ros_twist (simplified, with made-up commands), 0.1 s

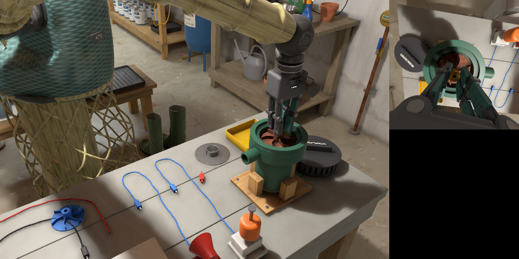R 830 -55 226, 1 0 -100, -63 -78 0, 21. Camera 954 -755 688, -39 72 -57, 89 46 -3

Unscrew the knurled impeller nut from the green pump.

twist: {linear: {x: 0.010, y: 0.003, z: 0.001}, angular: {x: -0.01, y: -0.02, z: 2.03}}
gripper: {position: 0.000}
